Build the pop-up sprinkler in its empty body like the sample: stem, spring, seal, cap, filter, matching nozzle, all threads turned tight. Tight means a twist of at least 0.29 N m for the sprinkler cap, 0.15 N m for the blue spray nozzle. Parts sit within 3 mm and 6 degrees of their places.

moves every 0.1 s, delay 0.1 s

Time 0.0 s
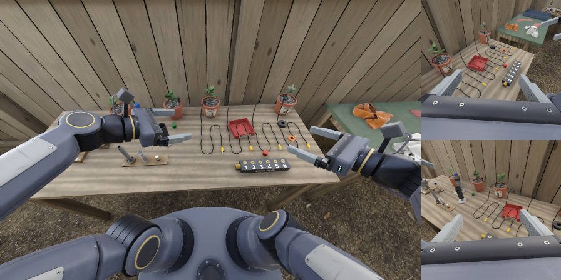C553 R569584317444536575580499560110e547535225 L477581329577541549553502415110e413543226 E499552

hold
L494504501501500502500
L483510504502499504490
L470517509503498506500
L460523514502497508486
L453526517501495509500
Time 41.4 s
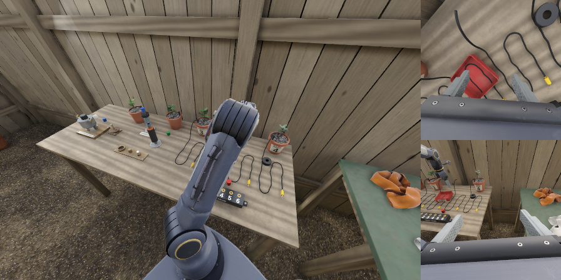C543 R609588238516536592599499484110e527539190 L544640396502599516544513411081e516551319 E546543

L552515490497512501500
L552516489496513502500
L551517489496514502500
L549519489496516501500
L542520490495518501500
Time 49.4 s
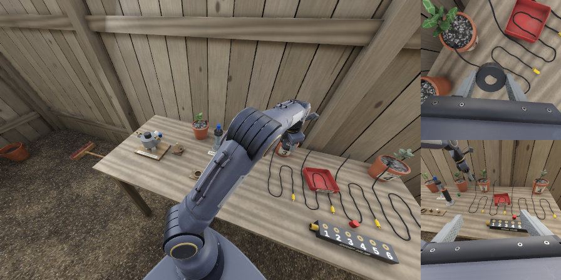C543 R609588238516536592599499484110e530539189 L596622372530594516514512402055e527550307 E546543

B473558500
B474556500
B476552500
B479547500
B480544500
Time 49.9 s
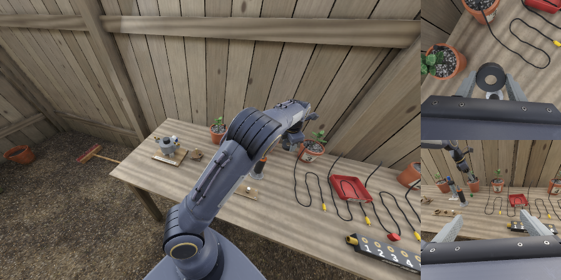C543 R609588238516536592599499484110e530539189 L596622372531594516514512402055e526550307 E546543

B481540500
B483535500
B486530500
B489525500
B491520500
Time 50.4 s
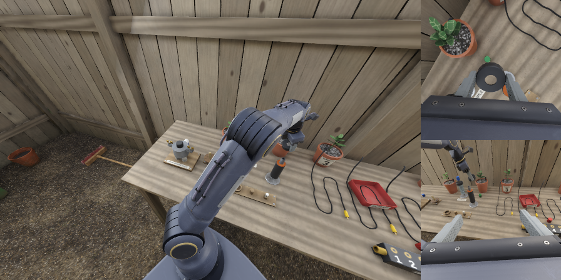C543 R609588238516536592599499484110e527539190 L596622371531594516514512402055e524550309 E546543

B493515500
B496509500
B498504500
hold
hold
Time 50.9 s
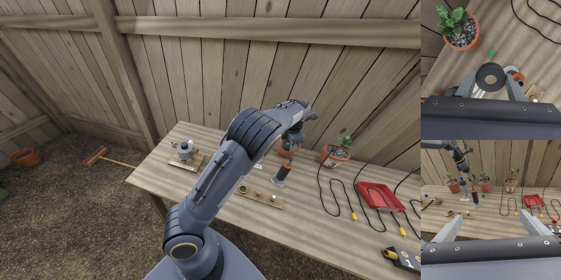C543 R609588238516536592599499484110e527539190 L596622372530594516514512402055e523550309 E546543

hold
hold
L495499496498499502500
L491500492496498505500
L486501487493498509500
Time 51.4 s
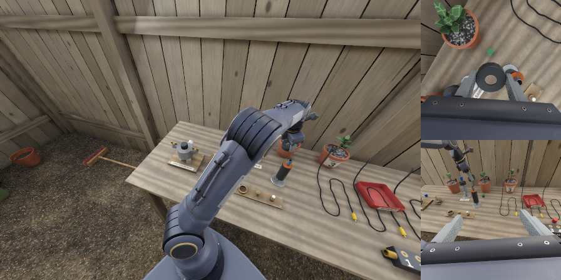C543 R609588238515536592599499484110e526539190 L595622371528595515515511402055e523550309 E546543

L481501483492497512500
L478501480492497514500
L478501477492498514500
L482501482494499511500
L487500488496500508500
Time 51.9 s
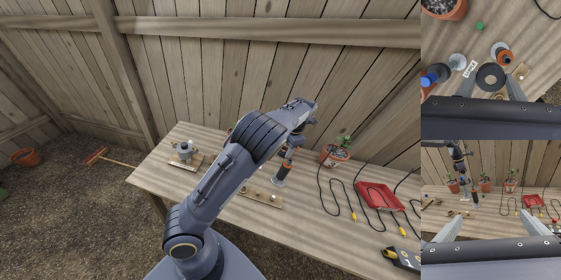C543 R608588238515536592599499484110e526539191 L585623361506600502518501402055e525551307 E546543

L493499494498500505500
hold
hold
hold
L509500496
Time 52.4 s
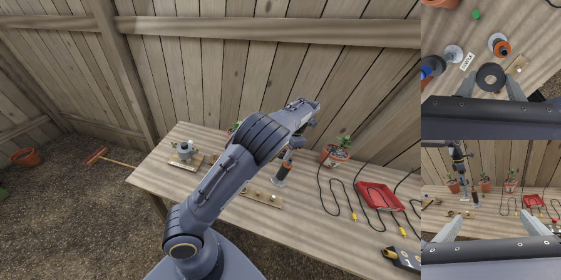C543 R609588238515536592599499484110e526539190 L583623359500600500518500402055e527551306 E546543

L519501492
L525504490
L524506491
L516508494
L506509497500500499500
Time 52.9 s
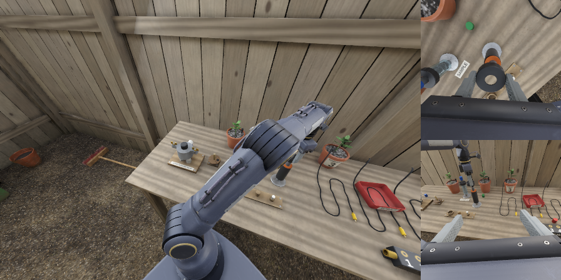C543 R608588238515536592599499484110e526539191 L593626355500600500518500402055e533556306 E546543

L501509499
L499509499
L499512499
L499514500
L499517500
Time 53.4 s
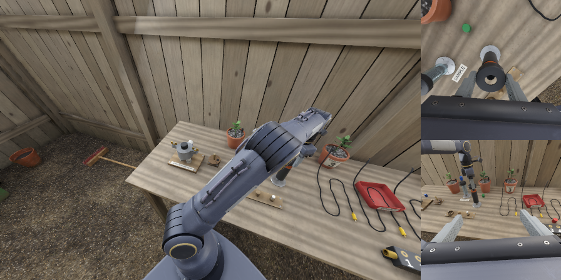C543 R608588238516536592599499484110e526539191 L594631355500600500518500402055e535557306 E546543

L499518500
L499515500
L498510500
L498505500
hold
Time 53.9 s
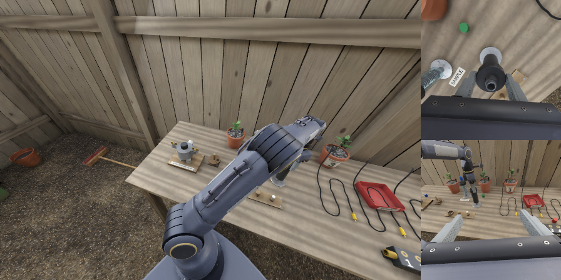C543 R608588238515536592599499484110e526539191 L594639355501600500518500402055e536559306 E546543

hold
L499502499500523500500
L499502499500545500500
L498502499500554500500
L498502499500555500500
L498502500501556500500
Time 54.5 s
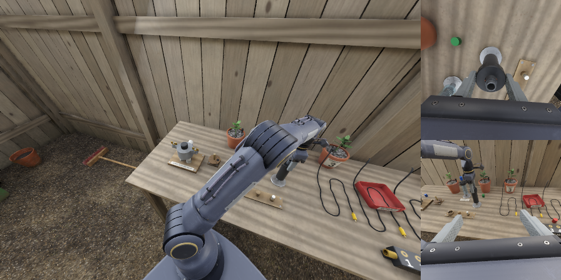C543 R609588238515536592599499484110e527539191 L595639355500600500468500405055e534559310 E546543

L499502500501556500500
L499502500501556499500
L499502500500555499500
L499502500500556499500
L499502500501555499500
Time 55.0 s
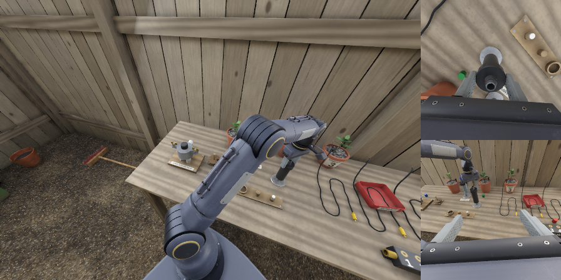C543 R609588238515536592599499484110e527539191 L594639355500600500403500477055e530558316 E546543

L499502500501554499500
L499502500500555499500
L500502500500555499500
L500502500500556499500
L500502500500555499500
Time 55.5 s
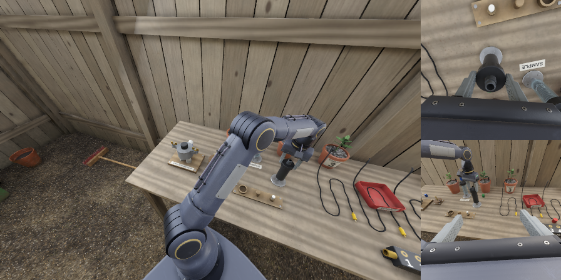C543 R609588238515536592599499484110e527539191 L594639355500600500428500569055e527559322 E546543

L500502500500555499500
L500502500500555499500
L500502499500555500500
L500502499500554500500
L500502499500556499500
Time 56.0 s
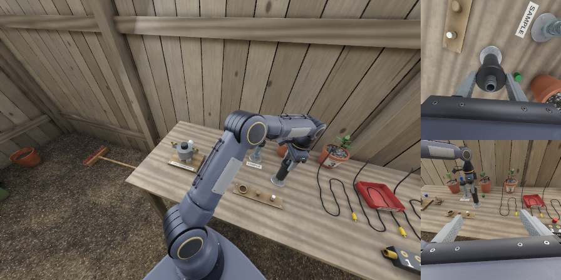C543 R609588238515536592599499484110e527539191 L594639355500600500519500598055e524561327 E546543

L500502499500556499500
L500502499500556500500
L500502499500555500500
L500502499500556499500
L500502499500555499500
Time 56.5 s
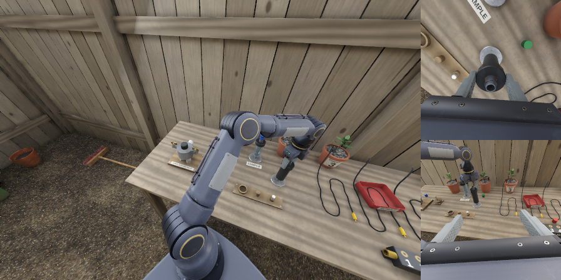C543 R609588238515536592599499484110e527539190 L594639355500600500593500536055e521564332 E546543

L499502499500555500500
L499502498500556499500
L499502498500556499500
L499502499500555499500
L499502499500551499500
